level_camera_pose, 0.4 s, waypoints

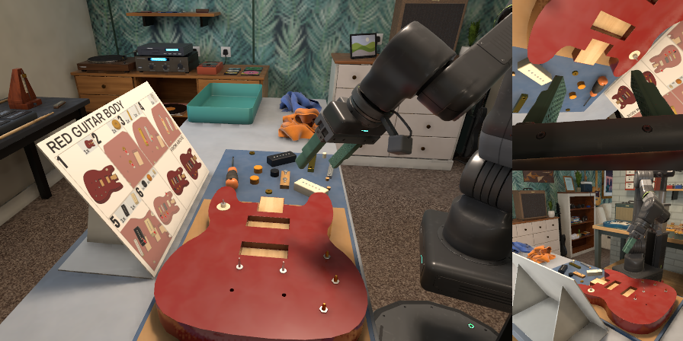R 115 268 547, -43 84 32, -84 -24 -49, 71. Camera 471, 0 47 88, 100 0 0
R529567387457584532416476451071

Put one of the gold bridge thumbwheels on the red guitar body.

R518578410484595526403481512044
